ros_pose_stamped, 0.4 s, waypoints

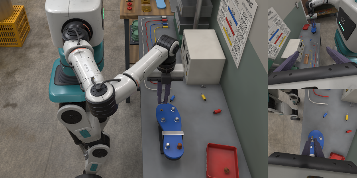R 365 -339 139, 0 0 -100, 100 -8 0, 14. L 318 175 362, 18 -73 -66, -98 -14 -12, 128. Base. Camera 185 -1132 956, 6 73 -69, 100 -8 0
right_pose: {position: {x: 0.3654, y: -0.3390, z: 0.1387}, orientation: {x: 0.735, y: 0.678, z: 0.001, w: 0.001}}
right_gripper: {position: 0.0142}
left_pose: {position: {x: 0.3178, y: 0.1748, z: 0.3617}, orientation: {x: 0.671, y: -0.615, z: 0.345, w: 0.230}}
left_gripper: {position: 0.1280}
base: {forward: 0.0000, left: 0.0000, turn_left: 0.000}

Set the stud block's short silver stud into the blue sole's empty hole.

right_pose: {position: {x: 0.3652, y: -0.3384, z: 0.1132}, orientation: {x: 0.735, y: 0.678, z: 0.001, w: 0.001}}
right_gripper: {position: 0.0001}
